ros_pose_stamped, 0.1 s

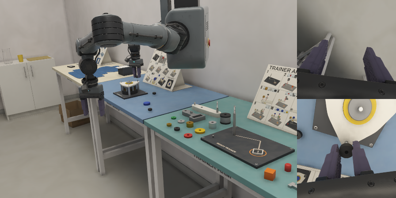R 450 -556 123, 0 0 -100, 96 -28 0, 25. L 379 340 172, 0 0 -100, 100 -1 0, 67. Base. Camera -188 1470 601, 26 -92 -30, -97 -25 -7
right_pose: {position: {x: 0.4505, y: -0.5557, z: 0.1231}, orientation: {x: -0.801, y: -0.598, z: 0.000, w: 0.001}}
right_gripper: {position: 0.0247}
left_pose: {position: {x: 0.3795, y: 0.3404, z: 0.1724}, orientation: {x: 0.710, y: 0.705, z: 0.000, w: 0.001}}
left_gripper: {position: 0.0672}
base: {forward: 0.0000, left: 0.0000, turn_left: 0.000}

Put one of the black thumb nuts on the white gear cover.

right_pose: {position: {x: 0.4500, y: -0.5562, z: 0.1147}, orientation: {x: -0.802, y: -0.598, z: 0.000, w: 0.000}}
right_gripper: {position: 0.0000}
left_pose: {position: {x: 0.3794, y: 0.3403, z: 0.1724}, orientation: {x: 0.710, y: 0.705, z: 0.000, w: 0.001}}
